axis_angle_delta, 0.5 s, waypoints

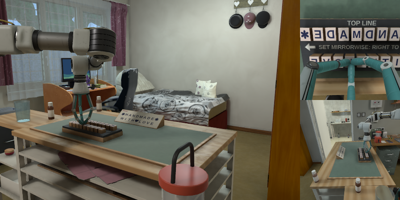R 294 -468 74, 0 0 -100, -96 -29 0, 2, tips 0 -6 199, 7 5 199, -4 6 199. Base. Camera -964 -632 398, 98 -14 -17, -14 -99 0

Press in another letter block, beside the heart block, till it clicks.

position: -0.2 0.0 -0.9; rotation: 0.14 -0.97 0.17 0.1; gripper: 0.3; thumb: 0.0 -0.4 0.1; index: -0.1 -0.1 0.0; middle: 0.1 -0.1 0.0
